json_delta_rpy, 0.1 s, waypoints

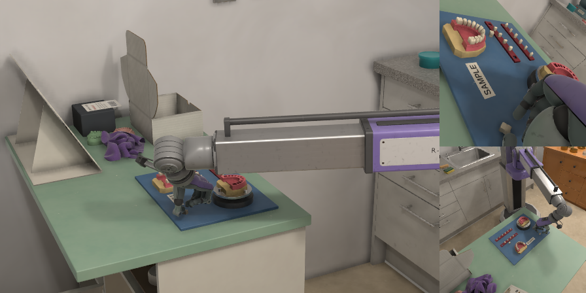R 771 -250 17, 10 -9 -99, -65 -76 0, 7, tips 18 29 104, 18 66 105, 7 36 86, -8 32 78, -18 32 70. Base. Camera 889 1336 812, -12 -92 -37, -99 14 -2

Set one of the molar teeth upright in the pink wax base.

{"arm": {"position": {"x": -0.3, "y": -0.6, "z": -10.1}, "rotation": {"roll": 0.0, "pitch": 0.0, "yaw": 0.5}, "thumb": {"thumb_x": 0.0, "thumb_y": 0.8, "thumb_z": 0.1}, "index": {"index_x": -0.1, "index_y": -0.2, "index_z": 0.0}, "middle": {"middle_x": -0.1, "middle_y": -0.2, "middle_z": -0.6}, "ring": {"ring_x": 0.0, "ring_y": -0.1, "ring_z": -0.3}, "little": {"little_x": 0.3, "little_y": 0.5, "little_z": -0.5}}, "base": {"forward": -0.2, "left": 0.1, "turn_left": 0.0}}
